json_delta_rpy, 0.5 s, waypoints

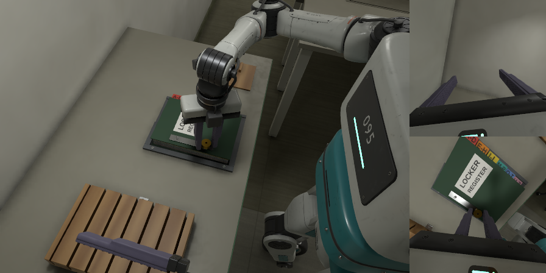R 397 -144 61, 0 0 -100, -94 -34 0, 32. L 523 277 297, 99 -16 -4, -12 -89 44, 128. Base. Camera 379 325 735, 3 -59 -81, -99 -14 6

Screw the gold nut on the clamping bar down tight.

{"right": {"position": {"x": 0.1, "y": -0.4, "z": 0.0}, "rotation": {"roll": -0.1, "pitch": 0.1, "yaw": 66.0}}, "left": {"position": {"x": 0.1, "y": -0.6, "z": -0.7}, "rotation": {"roll": 0.1, "pitch": 0.0, "yaw": -0.5}}}
